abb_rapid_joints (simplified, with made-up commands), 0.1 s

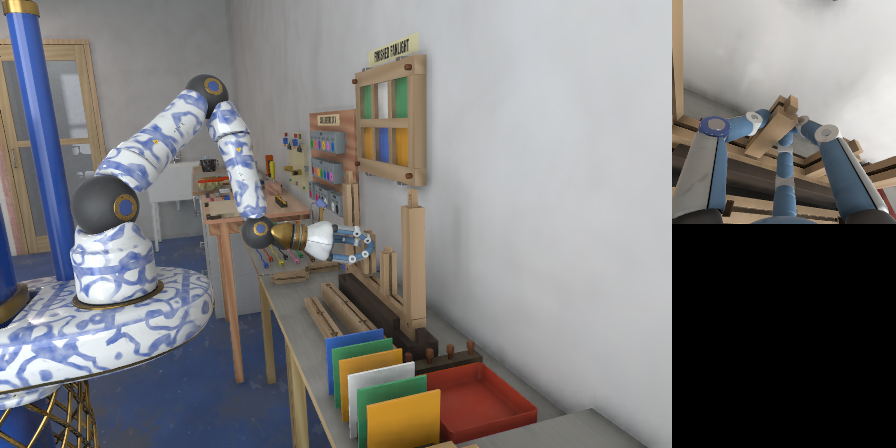R joints -47 49 -34 138 19 -69 112, 583 50 973, 97 -7 -23, -6 -100 5, 10, tips 0 -25 145, 4 5 146, -5 4 146. Torso joints 565. Base. Camera 231 -914 1263, 27 94 -22, 96 -29 -4
MoveAbsJ [-46.8,49.1,-34.5,138.3,18.8,-68.7,112.3], v10, fine, tool0;
g_MoveTo 9.6;
Set_thumb [0.0,-25.1,145.2];
Set_index [4.4,5.0,145.7];
Set_middle [-5.0,4.5,146.4];
Set_torso [565.3];
Set_base [0.0,0.0,0.0];

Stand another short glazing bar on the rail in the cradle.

MoveAbsJ [-46.5,50.1,-34.0,137.9,19.1,-69.1,112.5], v40, fine, tool0;
g_MoveTo 30.5;
Set_thumb [0.0,5.5,128.6];
Set_index [-27.5,-15.6,111.3];
Set_middle [28.7,-16.4,111.6];
Set_base [0.0,-0.2,0.0];
